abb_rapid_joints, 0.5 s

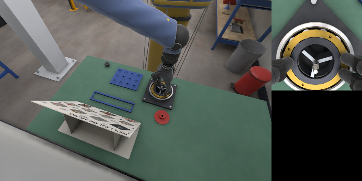R joints 85 27 -115 115 -66 -15 -31, 579 -69 71, -1 0 -100, -89 -45 1, 80, tips 0 -52 177, 15 51 178, -15 51 178. Torso joints 913. Base. Camera 1048 -172 707, -56 -6 -83, -11 99 0
MoveAbsJ [84.5,26.8,-115.3,114.8,-66.5,-15.5,-30.9], vmax, fine, tool0;
g_MoveTo 80.5;
Set_thumb [0.0,-52.3,176.6];
Set_index [15.2,50.5,178.1];
Set_middle [-15.2,50.7,178.1];
Set_torso [912.5];
Set_base [0.0,0.0,0.0];

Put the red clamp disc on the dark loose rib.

MoveAbsJ [88.1,26.4,-113.8,112.5,-68.0,-10.7,-38.8], vmax, fine, tool0;
g_MoveTo 80.6;
Set_thumb [0.0,-51.9,176.6];
Set_index [15.2,51.2,178.1];
Set_middle [-15.2,51.7,178.1];
Set_torso [913.5];
